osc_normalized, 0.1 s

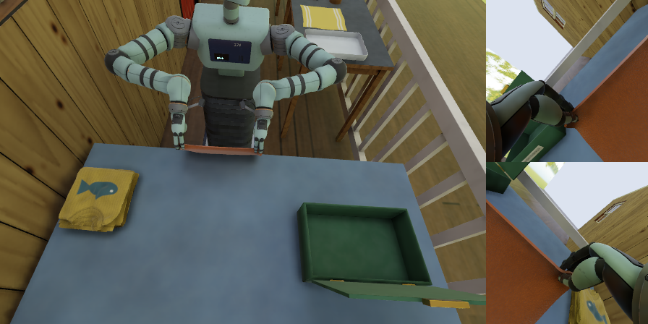R 626 -137 982, 30 0 -95, 95 0 30, 0, tips 12 36 103, 19 47 104, 4 48 105. L 624 135 981, 30 0 -95, -95 -1 -30, 0, tips 13 -32 106, 17 -41 105, 2 -41 105. Base. Camera 1130 69 1697, -53 2 -85, -4 100 5

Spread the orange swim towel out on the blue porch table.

[0.076, 0.001, -0.044, -0.003, 0.019, 0.013, 1.00, 0.000, 0.000, 0.000, 0.000, 0.000, 0.000, 0.000, 0.000, 0.000, 0.080, -0.002, -0.048, -0.007, 0.027, 0.001, 1.00, 0.000, 0.000, 0.000, 0.000, 0.000, 0.000, 0.000, 0.000, 0.000, 0.000, 0.000, 0.000]
